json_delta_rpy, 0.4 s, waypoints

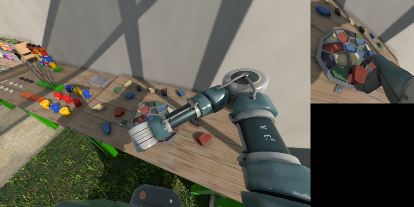R 365 48 58, 0 -1 -100, 95 -31 0, 53, tips 15 13 125, 24 81 126, 6 80 125, -10 43 56, -22 42 51. Base. Camera 131 11 552, 66 10 -74, 15 -99 0

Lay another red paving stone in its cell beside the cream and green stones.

{"arm": {"position": {"x": 0.0, "y": 0.0, "z": -8.0}, "rotation": {"roll": 0.5, "pitch": 0.1, "yaw": 0.5}, "grip": 0.39, "thumb": {"thumb_x": 1.7, "thumb_y": 22.0, "thumb_z": -4.0}, "index": {"index_x": -0.4, "index_y": -11.0, "index_z": -1.0}, "middle": {"middle_x": -0.8, "middle_y": -10.9, "middle_z": -2.2}, "ring": {"ring_x": -0.1, "ring_y": 0.3, "ring_z": -0.2}, "little": {"little_x": 0.4, "little_y": 0.0, "little_z": 0.0}}, "base": {"forward": -0.7, "left": 0.2, "turn_left": 0.0}}
